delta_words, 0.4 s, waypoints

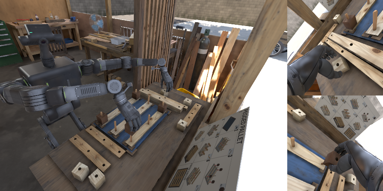R -31 543 501, -1 100 -2, 83 0 -56, 45, tips 15 17 125, 21 76 126, 5 77 126, -13 77 122, -27 72 109. L 216 630 1007, 0 100 0, -51 0 86, 60, tips 15 -9 125, 21 -84 126, 4 -85 126, -13 -84 122, -28 -87 109. Base. Camera 726, 3 58 82, 100 -5 0

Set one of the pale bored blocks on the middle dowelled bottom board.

R left 1 down 24 away 1 close 16t501522496i499488498m500493498r500497500l500500500 L left 1 down 26 near 1 open 1t500500500i500500500m500500500r500500500l500500500 B500500500
